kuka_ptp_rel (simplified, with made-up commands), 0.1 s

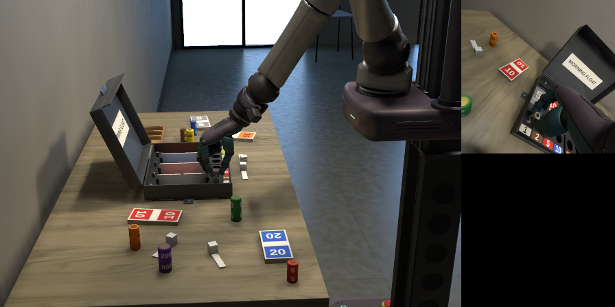R joints -53 47 -39 121 -26 -17 61, 501 128 71, 2 0 -100, 100 -2 2, 8, tips 15 35 124, 23 56 126, 6 59 125, -10 43 56, -22 42 51. Torso joints 757. Base. Camera 529 1523 671, -4 -93 -37, -100 5 -1

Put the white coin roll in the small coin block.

PTP_REL {A1 0.01, A2 -0.01, A3 0.01, A4 0.01, A5 0.04, A6 -0.01, A7 -0.05}
GRIP(0.0)
